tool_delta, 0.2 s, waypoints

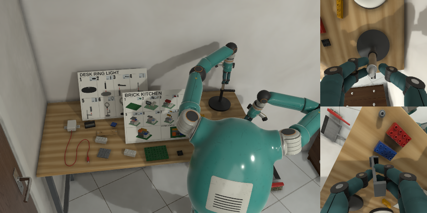R 550 1307 1333, -16 98 13, -69 -2 -73, 0, tips 0 -8 145, 12 8 146, -12 8 146. L 447 1218 1625, 0 100 0, 4 0 100, 17, tips 0 18 145, 12 -17 146, -12 -17 146. Base. Camera 1416, 2 67 75, 100 -3 0

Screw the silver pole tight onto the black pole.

R500500501t500527484i500475486m500478488 L501499500500501444502t500501500i500499500m500500500 B500500500
